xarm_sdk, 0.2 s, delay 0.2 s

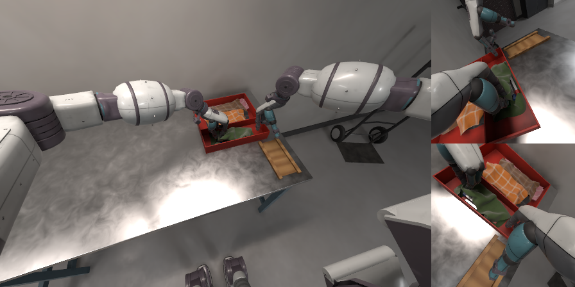R 569 -374 104, -50 -5 -86, 84 18 -50, 83, tips 21 -14 152, 22 126 154, 9 54 93. L 639 -153 55, -11 3 -99, -8 100 4, 0, tips 23 -48 152, 26 -67 154, 9 -56 79. Base. Head -14 54. Camera 164 -18 672, 56 -14 -81, -25 -97 0
right.set_servo_cartesian([568.6, -374.4, 104.4, -149.7, -2.7, 100.7])
right.set_gripper_position(594)
right.move_thumb(21.1, -13.5, 151.9)
right.move_index(21.5, 125.8, 153.9)
right.move_middle(8.8, 54.3, 92.9)
left.set_servo_cartesian([639.3, -153.3, 54.9, 178.0, -6.1, -175.2])
left.set_gripper_position(0)
left.move_thumb(22.5, -48.0, 152.2)
left.move_index(26.1, -67.3, 153.9)
left.move_middle(8.6, -55.5, 78.6)
base.move(0.0, 0.0, 0.0)
head.move(-14.3, 54.5)

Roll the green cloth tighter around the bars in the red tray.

right.set_servo_cartesian([568.9, -374.5, 105.0, -149.8, -2.7, 100.7])
right.move_thumb(21.2, -13.6, 152.1)
right.move_index(21.1, 129.3, 152.7)
left.set_servo_cartesian([636.9, -152.6, 49.4, 177.9, -6.2, -177.0])
left.move_thumb(25.5, -76.3, 140.0)
left.move_index(29.8, -39.9, 140.7)
left.move_middle(8.6, -55.4, 79.1)
base.move(0.1, 0.1, 0.0)
head.move(-14.2, 54.5)
